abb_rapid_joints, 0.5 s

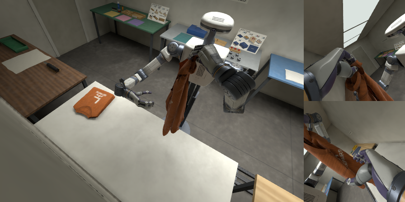R joints 38 31 -16 80 -54 86 -159, 517 -143 519, -67 74 0, 74 67 0, 70, tips 15 4 124, 21 89 125, 4 89 125, -12 90 122, -28 91 108. L joints 93 11 -26 58 139 -95 -38, 471 32 863, -42 -67 -61, 32 52 -79, 0, tips 15 -44 122, 22 -57 126, 5 -57 126, -12 -49 121, -27 -51 109. Torso joints 923. Base. Camera 1016 132 1183, -56 -30 -77, -54 84 7
T_ROB_R: MoveAbsJ [38.1,30.9,-16.3,80.4,-54.5,85.8,-158.9], vmax, fine, tool0;
T_ROB_R: g_MoveTo 70.0;
T_ROB_R: Set_thumb [14.9,4.3,124.1];
T_ROB_R: Set_index [21.0,89.3,125.0];
T_ROB_R: Set_middle [4.1,89.2,125.4];
T_ROB_R: Set_ring [-12.4,89.9,121.7];
T_ROB_R: Set_little [-27.5,91.4,108.4];
T_ROB_L: MoveAbsJ [92.6,11.2,-25.9,57.6,139.4,-95.2,-37.9], vmax, fine, tool0;
T_ROB_L: g_MoveTo 0.0;
T_ROB_L: Set_thumb [15.0,-43.7,122.0];
T_ROB_L: Set_index [21.9,-57.3,126.4];
T_ROB_L: Set_middle [4.6,-57.3,126.3];
T_ROB_L: Set_ring [-12.4,-48.5,121.2];
T_ROB_L: Set_little [-27.0,-50.7,108.7];
Set_torso [923.4];
Set_base [0.0,0.0,0.0];

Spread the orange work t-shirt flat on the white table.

T_ROB_R: MoveAbsJ [36.1,30.7,-16.5,84.7,-55.2,83.1,-157.4], vmax, fine, tool0;
T_ROB_R: Set_thumb [15.1,4.0,124.0];
T_ROB_R: Set_index [20.9,89.5,125.0];
T_ROB_R: Set_middle [4.1,89.3,125.4];
T_ROB_R: Set_ring [-12.5,89.8,121.7];
T_ROB_R: Set_little [-27.2,91.1,108.6];
T_ROB_L: MoveAbsJ [92.6,11.3,-25.8,57.8,139.5,-95.2,-37.8], vmax, fine, tool0;
T_ROB_L: Set_thumb [19.5,-74.7,104.1];
T_ROB_L: Set_index [19.2,-32.7,115.0];
T_ROB_L: Set_middle [5.0,-44.3,119.7];
T_ROB_L: Set_little [-27.1,-50.6,108.7];
